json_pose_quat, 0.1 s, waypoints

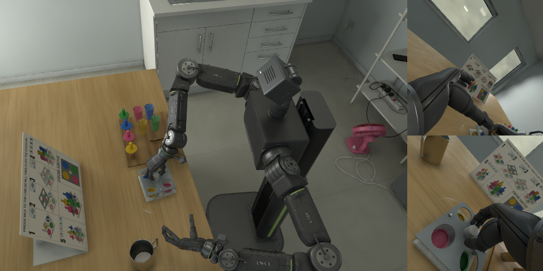R 515 45 76, -1 0 -100, 92 39 -1, 29, tips 13 18 105, 20 60 105, 5 60 105, -8 34 49, -18 34 45. L 450 334 230, 35 -94 0, -94 -35 0, 81, tips 13 10 103, 18 -89 104, 3 -90 105, -11 -90 102, -24 -88 86. Base. Camera 504 797 1260, -14 -62 -77, -99 13 8
{"right": {"position": [0.515, 0.045, 0.076], "rotation": [0.005, -0.550, -0.835, 0.002], "gripper": 0.029, "thumb": [0.013, 0.018, 0.105], "index": [0.020, 0.060, 0.105], "middle": [0.005, 0.060, 0.105], "ring": [-0.008, 0.034, 0.049], "little": [-0.018, 0.034, 0.045]}, "left": {"position": [0.450, 0.334, 0.230], "rotation": [0.404, 0.579, -0.404, 0.581], "gripper": 0.081, "thumb": [0.013, 0.010, 0.103], "index": [0.018, -0.089, 0.104], "middle": [0.003, -0.090, 0.105], "ring": [-0.011, -0.090, 0.102], "little": [-0.024, -0.088, 0.086]}, "base": [0.000, 0.000, 0.000]}

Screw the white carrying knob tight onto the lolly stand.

{"right": {"position": [0.516, 0.045, 0.077], "rotation": [0.003, -0.264, -0.965, -0.003], "gripper": 0.030, "thumb": [0.013, 0.017, 0.105], "ring": [-0.008, 0.033, 0.053], "little": [-0.017, 0.033, 0.049]}, "left": {"rotation": [0.400, 0.578, -0.408, 0.582]}, "base": [0.000, 0.001, -0.001]}
